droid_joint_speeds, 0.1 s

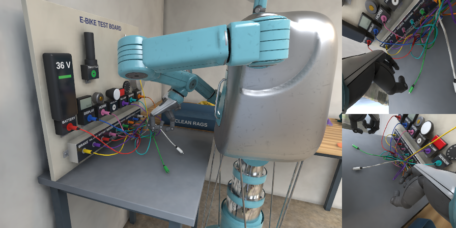R joints 13 20 -3 123 -134 101 172, 382 -192 129, -22 9 -97, 78 61 -12, 12, tips 17 28 106, 17 66 108, 6 44 74. L joints 88 11 -111 120 57 -105 132, 346 75 125, -16 15 -98, -91 -40 9, 13, tips 18 -28 106, 18 -66 108, 6 -44 74. Torso joints 338. Base. Camera 119 744 429, 27 -92 -30, -96 -29 4

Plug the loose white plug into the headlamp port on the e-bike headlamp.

[-0.03, 0.00, 0.00, -0.01, -0.01, -0.03, -0.02, 0.87, 0.000, 0.000, 0.000, 0.000, 0.000, 0.000, 0.000, 0.000, 0.000, -0.12, -0.53, -0.15, -0.51, 0.38, -0.07, 0.84, 0.87, 0.000, 0.000, 0.000, 0.000, 0.000, 0.000, 0.000, 0.000, 0.000, 0.011, 0.000, 0.000, 0.00]
